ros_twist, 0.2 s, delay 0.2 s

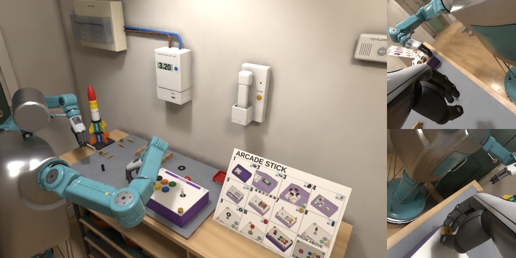R 369 -335 95, 0 -1 -100, -23 97 0, 13, tips 15 32 124, 23 60 124, 6 61 124. L 387 75 143, 0 0 -100, 18 98 0, 15, tips 15 -32 124, 24 -62 125, 6 -61 125. Base. Camera -238 -1089 842, 71 53 -46, 59 -80 -1

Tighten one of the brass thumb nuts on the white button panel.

right_twist: {linear: {x: 0.000, y: 0.000, z: 0.000}, angular: {x: 0.02, y: -0.02, z: -2.01}}
right_gripper: {position: 0.000}
right_thumb: {thumb_x: 0.000, thumb_y: 0.000, thumb_z: 0.000}
right_index: {index_x: 0.000, index_y: 0.000, index_z: 0.000}
right_middle: {middle_x: 0.000, middle_y: 0.000, middle_z: 0.000}
left_twist: {linear: {x: 0.000, y: 0.000, z: 0.000}, angular: {x: 0.00, y: 0.00, z: 0.00}}
left_gripper: {position: 0.015}
left_thumb: {thumb_x: 0.000, thumb_y: 0.000, thumb_z: 0.000}
left_index: {index_x: 0.000, index_y: 0.000, index_z: 0.000}
left_middle: {middle_x: 0.000, middle_y: 0.000, middle_z: 0.000}
cmd_vel: {linear: {x: 0.000, y: 0.000}, angular: {z: 0.00}}
